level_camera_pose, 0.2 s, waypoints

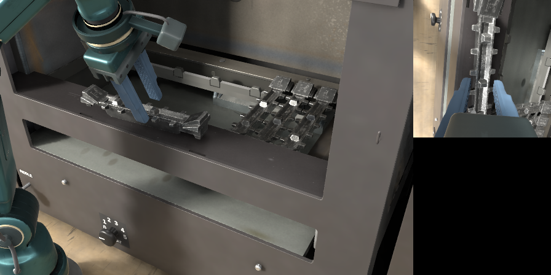R -94 334 565, 16 91 38, 43 -41 80, 30. Camera 489, -2 57 82, 100 3 0
R476583391516591538543459580030

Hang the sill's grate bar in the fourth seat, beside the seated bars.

R477586393511592538545461581030
